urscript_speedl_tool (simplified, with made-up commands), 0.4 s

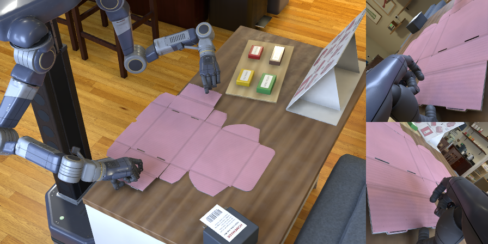R -220 1301 1143, 34 93 12, 83 -36 43, 30, tips 14 16 107, 16 78 108, 6 44 74, -10 40 66, -21 39 60. L 39 1302 1579, 6 93 -36, -2 36 93, 30, tips 15 -16 107, 16 -77 107, 6 -44 75, -10 -40 66, -21 -39 59. Base. Camera 1320, -3 68 74, 100 4 0

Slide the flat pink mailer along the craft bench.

right: speedl(in_tool([0.013, 0.046, -0.053, -0.01, 0.01, 0.00]), a=5)
right: rq_move(182)
right: set_thumb([-0.007, -0.007, 0.004])
right: set_index([0.000, 0.000, 0.000])
right: set_middle([0.000, 0.000, 0.000])
right: set_ring([0.000, 0.000, 0.000])
right: set_little([0.000, 0.000, 0.000])
left: speedl(in_tool([0.014, -0.045, -0.053, 0.02, 0.01, 0.01]), a=5)
left: rq_move(189)
left: set_thumb([0.002, 0.000, 0.000])
left: set_index([0.000, 0.000, 0.000])
left: set_middle([0.000, 0.000, 0.000])
left: set_ring([0.000, 0.000, 0.000])
left: set_little([0.000, 0.000, 0.000])
set_base([0.000, 0.000, 0.000])
